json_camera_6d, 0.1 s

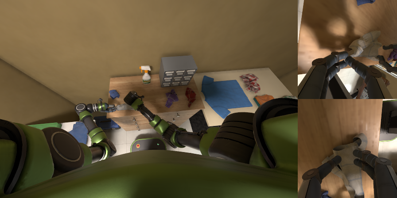R -121 37 881, 1 46 89, 9 88 -46, 25, tips 0 -22 145, 12 20 146, -12 21 147. L -298 85 859, 54 19 82, 77 -52 -38, 0, tips 0 4 145, 12 -7 146, -12 -5 147. Base. Camera 1015, 0 -46 -89
{"right": {"position": [-0.121, 0.037, 0.881], "rotation": [0.996, -0.080, 0.032, 0.086, 0.884, -0.459], "gripper": 0.025, "thumb": [0.000, -0.022, 0.145], "index": [0.012, 0.020, 0.146], "middle": [-0.012, 0.021, 0.147]}, "left": {"position": [-0.298, 0.085, 0.859], "rotation": [-0.355, -0.831, 0.429, 0.765, -0.522, -0.377], "gripper": 0.000, "thumb": [0.000, 0.004, 0.145], "index": [0.012, -0.007, 0.146], "middle": [-0.012, -0.005, 0.147]}, "base": [0.000, 0.000, 0.000]}

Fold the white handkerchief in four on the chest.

{"right": {"position": [-0.128, 0.048, 0.903], "rotation": [0.995, -0.092, 0.036, 0.098, 0.884, -0.456], "gripper": 0.025, "thumb": [0.000, -0.022, 0.146], "index": [0.012, 0.021, 0.146], "middle": [-0.012, 0.020, 0.146]}, "left": {"position": [-0.298, 0.085, 0.859], "rotation": [-0.355, -0.831, 0.429, 0.765, -0.522, -0.377], "gripper": 0.000, "thumb": [0.000, -0.017, 0.133], "index": [0.012, 0.008, 0.139], "middle": [-0.012, 0.011, 0.138]}, "base": [0.000, 0.000, 0.000]}
